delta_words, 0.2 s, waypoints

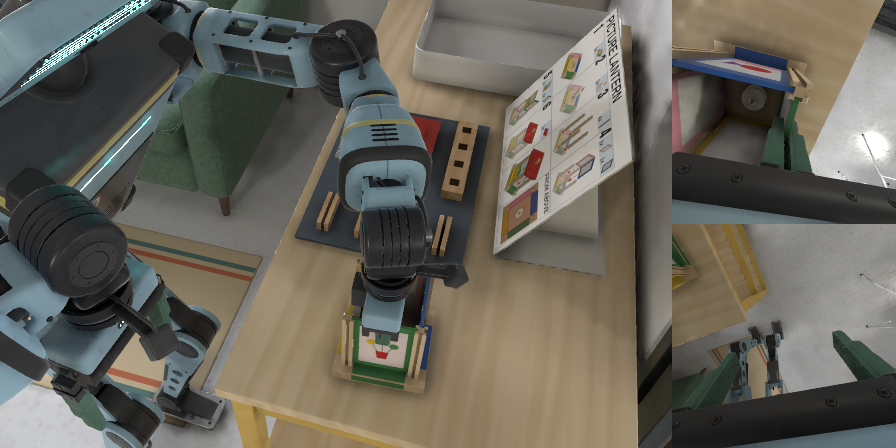R -215 613 340, 0 100 0, -39 0 -92, 110. L 68 791 493, 1 100 0, -21 0 -98, 3. Base. Camera 904, 0 75 66, 100 0 0

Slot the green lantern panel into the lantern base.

R right 0 L open 15 B500500500
